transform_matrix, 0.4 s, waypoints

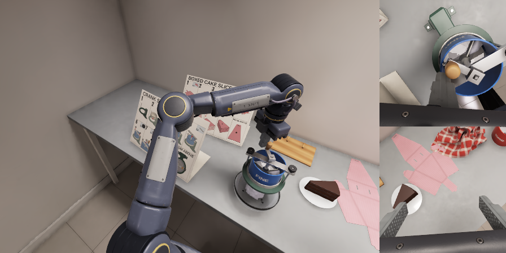R 518 -305 327, 41 -29 -87, -57 -82 0, 110. L 548 76 250, -1 -1 -100, -59 -81 1, 0. Base. Head 35 42. Camera 42 48 721, 61 43 -67, 57 -82 0
right matrix: 0.712 -0.573 0.407 0.518 -0.495 -0.820 -0.287 -0.305 0.499 0.003 -0.867 0.327; gripper: 0.110
left matrix: 0.806 -0.592 -0.008 0.548 -0.592 -0.806 -0.005 0.076 -0.004 0.009 -1.000 0.250; gripper: 0.000
base: 0.000 0.000 0.000
head: 0.612 0.732

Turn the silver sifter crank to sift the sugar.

right matrix: 0.712 -0.573 0.407 0.517 -0.495 -0.820 -0.287 -0.306 0.498 0.003 -0.867 0.327
left matrix: 0.805 -0.593 -0.002 0.571 -0.593 -0.805 0.000 0.043 -0.001 0.001 -1.000 0.249
